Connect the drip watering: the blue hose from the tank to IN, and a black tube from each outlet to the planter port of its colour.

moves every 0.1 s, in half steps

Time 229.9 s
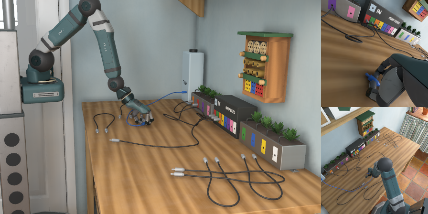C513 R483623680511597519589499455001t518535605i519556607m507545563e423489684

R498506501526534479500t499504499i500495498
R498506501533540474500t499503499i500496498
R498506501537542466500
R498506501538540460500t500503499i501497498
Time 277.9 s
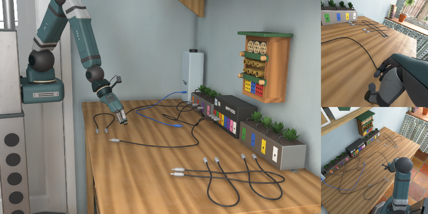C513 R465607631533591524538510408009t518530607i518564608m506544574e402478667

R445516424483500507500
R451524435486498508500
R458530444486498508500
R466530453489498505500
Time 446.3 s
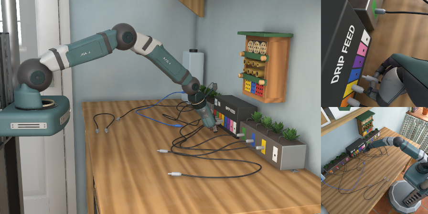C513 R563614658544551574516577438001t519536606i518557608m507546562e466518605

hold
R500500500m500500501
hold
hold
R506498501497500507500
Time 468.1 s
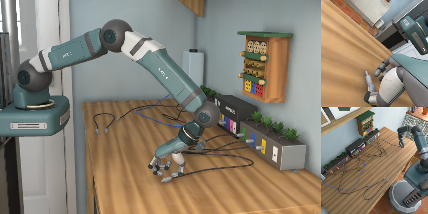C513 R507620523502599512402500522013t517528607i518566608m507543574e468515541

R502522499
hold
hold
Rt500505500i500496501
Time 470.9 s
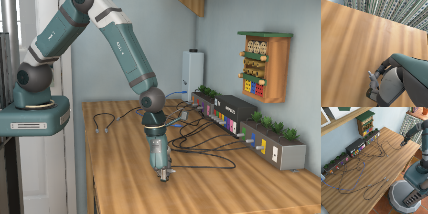C513 R508616523526581553488557419001t517535606i519557607m507544563e447487543

R500508500476442478500
R502510499473442480500
R502512499470442482500
R500512500467444482500
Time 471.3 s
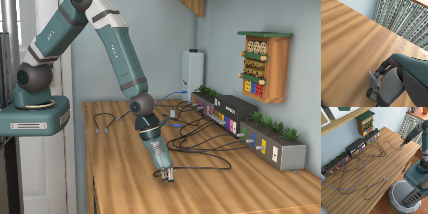C513 R507618523517588545531539413001t517535606i519557607m507544563e447486544

R500514500466446483500
R500514500462448485500
R503516500463450487500
R501516502466456490500
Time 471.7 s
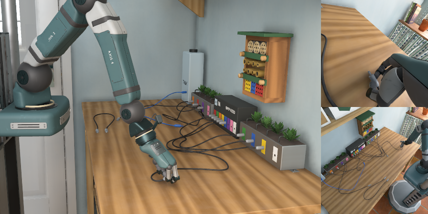C513 R507622522513596526564512424001t518535606i519557607m507545563e448488543

R501514502470466492500
R501508502478476494500
R501506502488486497500
R501506502
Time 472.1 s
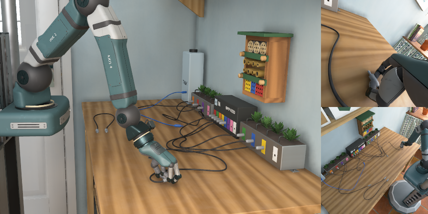C513 R508623521513598515575500434001t519535605i518558607m507545563e450489543

hold
hold
R501506502507512493500t499507497i501492496
R500506503514526482500t499505498i501494497
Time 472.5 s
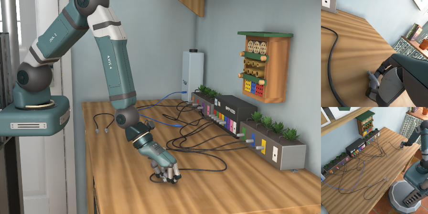C513 R508623521515598515574499433001t519535605i518558607m507545563e450490543

R498506501520536473500t499504499
R498506501524540465500i501495498
R498506501526542457500t500503500i501496498
R498506501527540451500
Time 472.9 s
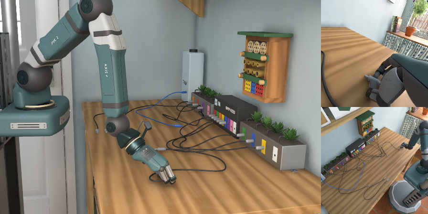C513 R508623522547585522550495413001t518535605i519557608m507545563e453493540

R498506501523534449500t500502499
R498506501519528452500m500500501
R498506501517520458500t499502500i500497499
R500506500514514468500m500500502
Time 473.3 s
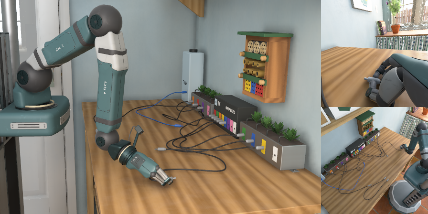C513 R509622522573566521533493406002t519534605i519557608m507544563e460504537

R500504500509508481500
Rt500503499m500500502
hold
hold
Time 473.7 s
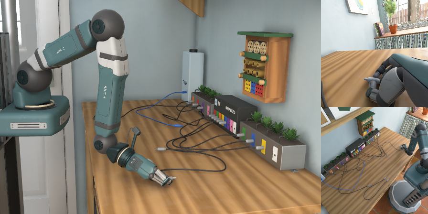C513 R509622522578559521530494405002t518534606i518558608m507544564e462508536

Rt501509496i502491495m500500502
Rt502518490i504483489
Rt503526483i506476482m500500501
Rt503526482i506476481m500500499
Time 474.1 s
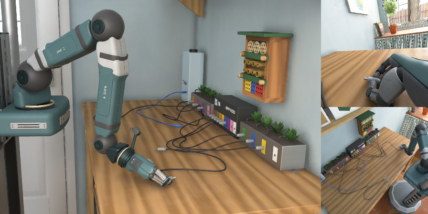C513 R509622522578559520530494405000t518535606i518557608m507544565e462508536

hold
R503502500m500501498
R507482503503500500500
R515458504506500501500
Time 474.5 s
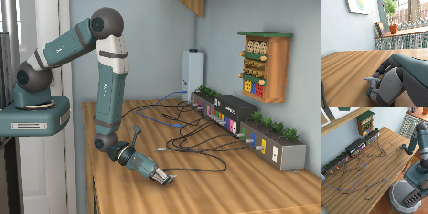C513 R510620522578559521530495405001t518536606i518557608m507545563e461506536

R539444514510496503500
R563446526515494507500
R583454534518492512500
R593462537522494514500
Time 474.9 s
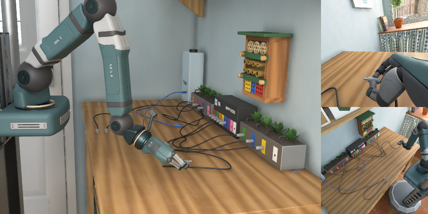C513 R524609528574560531534507406001t518536606i518558608m507545563e455494545

R598476540524496517500
R599488542524496520500
R599498542522498521500
R601502541522500521500
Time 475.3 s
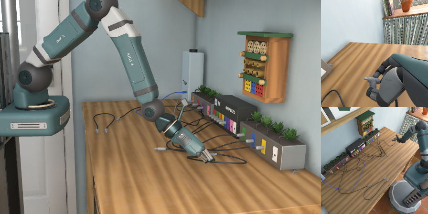C513 R544607537564563543533527410001t518536606i518558608m507545563e456492552

R601504541522502521500
R599504542521504522500
R598504540518506522500
R598504540518506522500
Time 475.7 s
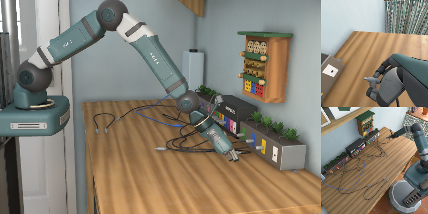C513 R565608546556566550525545414001t518536606i518558608m507545563e463499556

R593508537514506519500
R585512530510504515500
R574516524507502510500
R562518517503500505500
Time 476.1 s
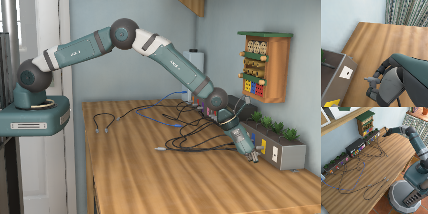C513 R580611552550568554517553417001t518536606i518558608m507545563e472513559

R549520514
R539518509500498500500
R522510504
hold
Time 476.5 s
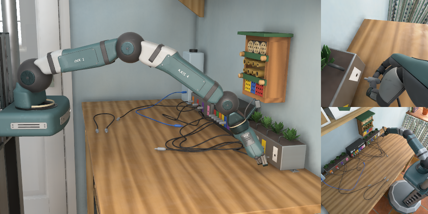C513 R588615554549568554518553417001t518536606i518558608m507545563e476524559

hold
R500500500
R503500500500502497500
R507498503505512487500
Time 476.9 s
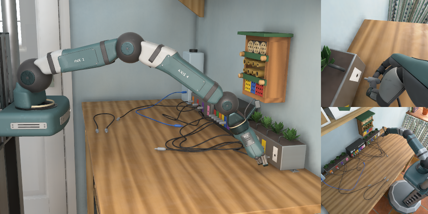C513 R588614554550567554518553417001t518536606i518558608m507545563e476524560

R511496505511520477500
R513496505509516481500
R512498503
R511500502
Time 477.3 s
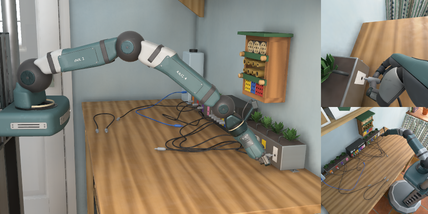C513 R592613555562558553516556419001t518536606i518558608m507545563e476523560

R506500501500500500500
R503500500
hold
hold
R501500502501500502500
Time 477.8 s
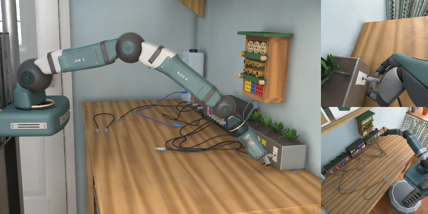C513 R592614555562558553516556419001t518536606i518558608m507545563e477524560

R505500504
R508500504
R507500503
R507500503
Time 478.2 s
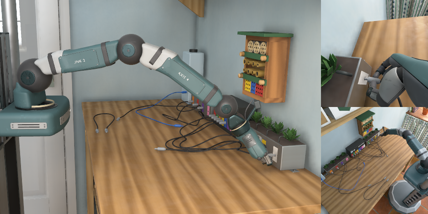C513 R594614555562558553516557419001t518536606i518558608m507545563e477526561

R507498503
hold
R506498501
hold
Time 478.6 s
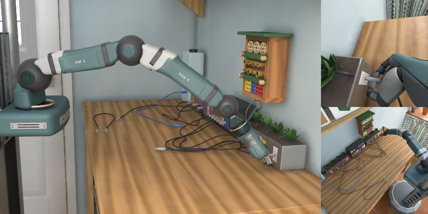C513 R594614555562558553516557419001t518536606i518558608m507545563e477527561

hold
R511496505
R517492510503500500500
R523490511
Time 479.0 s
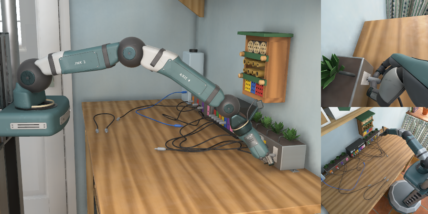C513 R595613556562558553515558420000t517536606i518558609m507545563e478528561

R524490512
R525490511
R524492510t505525482i506473479
R520490510
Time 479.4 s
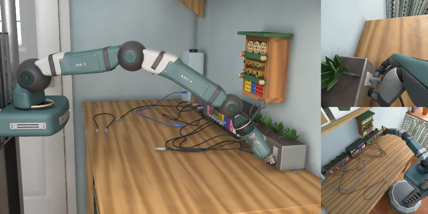C513 R597613556561558553514558420000t516537605i518559609m507545563e478531561

hold
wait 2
R512494506
R504496502
R498498501
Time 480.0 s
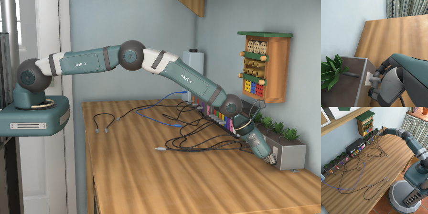C513 R597613556562558553514558420000t515538605i518559609m507545563e478530561

R496500501499498498500
R496500501
hold
hold
R497500500t505524483i506473479
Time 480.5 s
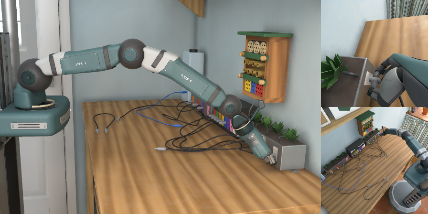C513 R597613556562558553515557420000t516538605i518559609m507545563e478529561

Rt503515491i504482487m500499502
Rt501496502i500502497m500498507
R498498501t498480503i498519500m499500508
R498498501500500500500t497478503i497522500m499501508
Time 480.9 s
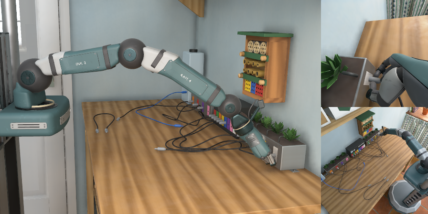C513 R596613556562558553515557420013t516528608i517568608m506544569e478529561

Rt498479502i497521501m499501508
Rt500491500i499508500m500500508
Ri500501500m500500507
hold
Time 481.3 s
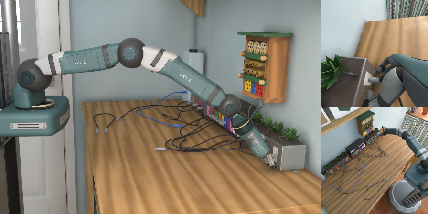C513 R596613556562558553515557419033t515514609i515581609m506543575e478529561

hold
Ri500499500
R501504502
R500502500
R487492492500502500500
R473480483
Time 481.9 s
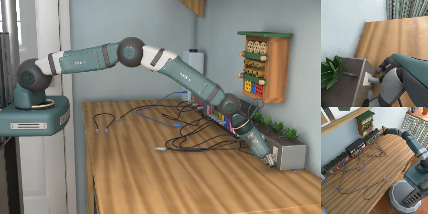C513 R596612556562558553515557419032t515514609i516579609m506543576e477527561

R456468480500504500500m500501500
R446460482500504500500m500500497
R442460485500504500500
R442462485m500499497
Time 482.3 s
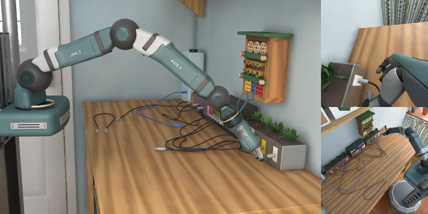C513 R585605551564558551513557419033t515514609i516579609m506544576e471512559

R450466489500502500500
R460472492500502500500
R478486496
hold
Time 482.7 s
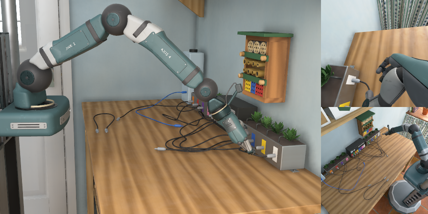C513 R577599550565558550512557419032t515514609i516579609m506543574e466502559

hold
hold
R479498512487482502500t501505498i501494499
R459498525471460501500t502512498i502488499
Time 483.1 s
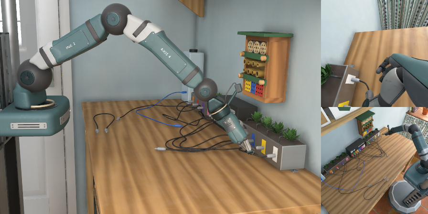C513 R576599550564558550512557419032t515514609i516579609m506543574e465501559

R438498537458442500500t501507499i500497500
R427500545450430502500t500507498i501493497m500500499
R419500551444424501500t500500499i500496499m500501500
R417500552441422500500
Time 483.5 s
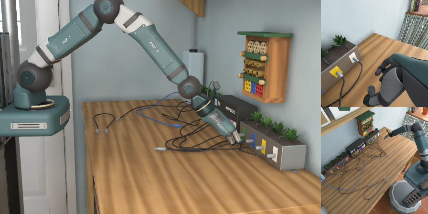C513 R562600557541575552548530418018t516524606i517571607m506543574e459492562

R418500554440420499500t500499500i500498501m500500501
R419500556440420499500t500503500
R419500556440422499500t501510497i502490496m500500498
R421500554439422497500t501503500i500500501m501500500
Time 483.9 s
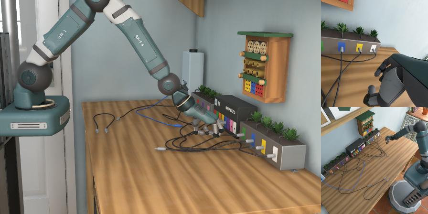C513 R541600568516595527591497458014t517526606i517566607m506544574e450484566

R422500556440422496500t501505499i501494498m500500499
R422502556440422496500t500497502i499505502m500500501
R424504555441424493500
R425508554443426492500
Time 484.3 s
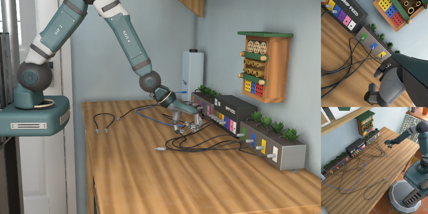C513 R525601577515598491598487516012t517528606i518565607m506544574e442478571

R429518551447432491500
R433528548451438491500
R440542540461448491500
R450550533470458492500
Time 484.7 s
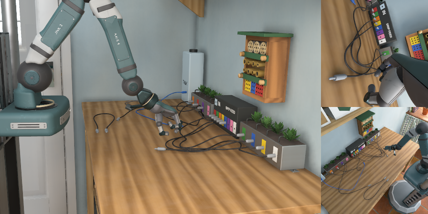C513 R512606585531590468579494561014t517527607i517567608m506544574e441478577

R461550528477468495500
R470542524485476496500
R482526513492488499500
R494510505497496500500
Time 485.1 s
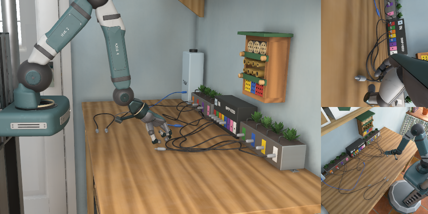C513 R506614590540584464567500574014t517527607i517567608m506544574e447482581

hold
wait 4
R501500502
hold
hold
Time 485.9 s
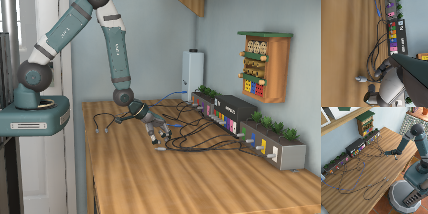C513 R506614590540584464567500574014t517527607i517567608m506544574e447482581

hold
R493516500
R487534499499498498500
R492540499
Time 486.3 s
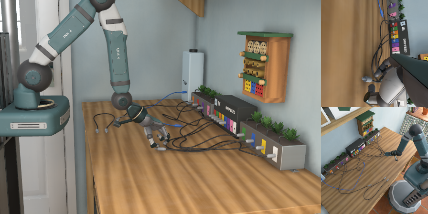C513 R504619590541584464566500575014t517527607i517567608m506544574e450485582

R497532500
R500518500
hold
hold
Rt500505500i500495500
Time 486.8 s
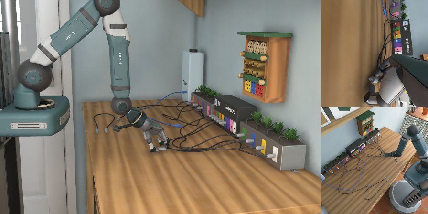C513 R504622590541584464566500575014t517526606i517567607m506544574e454489583

hold
hold
Ri501495500
R499502498t501502500i501495500
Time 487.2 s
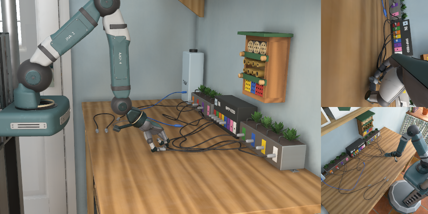C513 R504622590541584464566500575007t517531607i518563608m506544574e454489583

Rt501500500i500501500
Rt500500499i500499499
Rt501503498i501496498m500500497
R500500503501500502500t501506497i501493497
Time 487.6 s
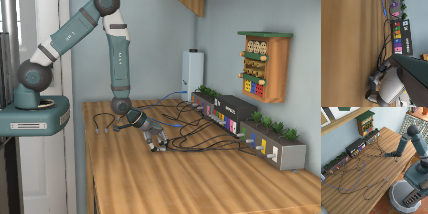C513 R504622590541584464566500575006t517532606i518561607m506544574e454489583

R493494517507504507500m500500497
R489488533514508512500t501505498i501494498m500500497
R488490538522520521500t500502500i500497500m500500497
R487496537530532528500t500501500m500500497
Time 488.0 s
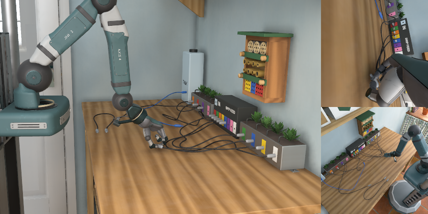C513 R502621595531590470571499570002t518534605i519558607m506544569e451486584

R487500537537540530500m500500497
R485500540539546526500t500503500i501496499m500500497
R484500543539548524500t500503499i501495498m500500497
R484500543541548520500t500504499m500500497
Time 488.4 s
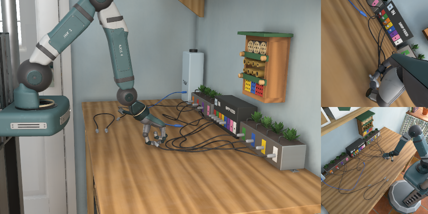C513 R498621604506599490590499544002t518534606i519558608m506544566e448484586

R483500544542548514500t500505498i501494497m500501498
R483500544543548511500t500506497i501493496m500501498
R483500544545546507500t501505498i501494497
R483502542545544505500t501504499i501495498
